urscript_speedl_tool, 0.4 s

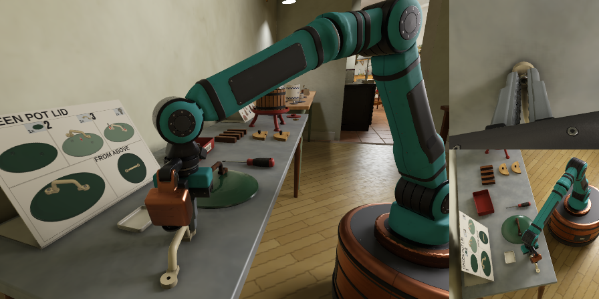R -92 294 449, 0 100 0, 99 0 -11, 10. Camera 319, -1 28 96, 100 5 0

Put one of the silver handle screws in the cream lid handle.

speedl(in_tool([0.000, -0.001, 0.005, 0.02, 0.00, 0.00]), a=5)
rq_move(205)
